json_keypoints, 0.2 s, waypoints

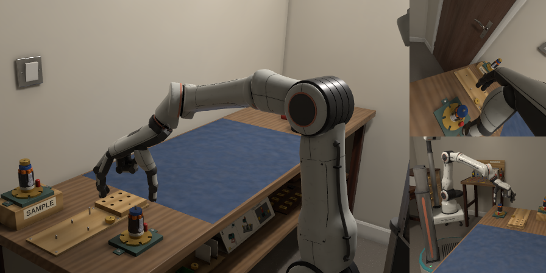R 469 -385 138, 1 0 -100, 97 -25 1, 112, tips 21 0 177, 34 133 178, 9 134 178, -14 57 93, -30 55 84. Base. Camera 380 789 703, -9 -94 -33, -100 8 3
{"arm": {"points": [468.4, -384.6, 257.9, 405.2, -368.2, 137.4, 533.3, -401.3, 138.3], "thumb": [21.5, 0.2, 176.6], "index": [33.7, 133.3, 178.3], "middle": [8.7, 134.2, 177.7], "ring": [-13.7, 57.1, 93.3], "little": [-30.5, 55.5, 84.4]}, "base": [0.0, 0.0, 0.000]}

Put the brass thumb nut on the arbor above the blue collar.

{"arm": {"points": [494.1, -415.4, 239.1, 442.0, -402.0, 118.3, 549.3, -429.9, 119.9], "thumb": [21.5, 13.2, 176.6], "index": [33.7, 122.3, 178.3], "middle": [8.7, 122.2, 177.7], "ring": [-13.8, 57.3, 93.2], "little": [-29.8, 55.7, 83.9]}}
